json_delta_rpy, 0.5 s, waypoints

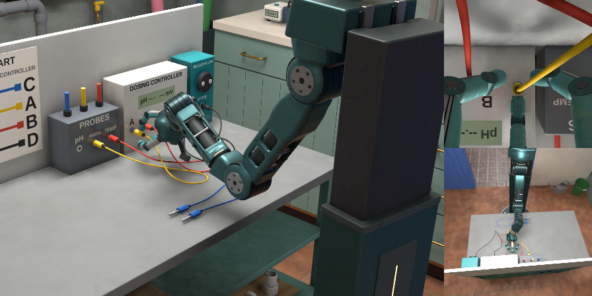R 686 22 68, 85 17 -50, 8 90 43, 32, tips 0 -24 152, 21 12 152, -21 12 152. Base. Camera -918 1075 849, 71 -59 -39, -62 -78 4

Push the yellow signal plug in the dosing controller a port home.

{"arm": {"position": {"x": -0.1, "y": 0.0, "z": -0.1}, "rotation": {"roll": 0.0, "pitch": 0.1, "yaw": 0.0}, "grip": 0.12, "thumb": {"thumb_x": 0.0, "thumb_y": 9.3, "thumb_z": 0.3}, "index": {"index_x": -5.9, "index_y": -3.5, "index_z": 0.5}, "middle": {"middle_x": 4.2, "middle_y": -2.8, "middle_z": 0.4}}, "base": {"forward": 0.1, "left": 0.0, "turn_left": 0.0}}
